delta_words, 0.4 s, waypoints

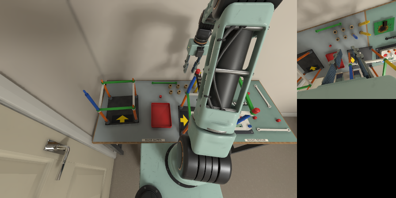R 254 528 557, -1 100 -1, 100 1 0, 38. Base. Head 0 57. Camera 807, 0 84 54, 100 0 0

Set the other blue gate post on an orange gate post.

R right 61 down 63 away 16 tipaway 0 B500500500 E500499
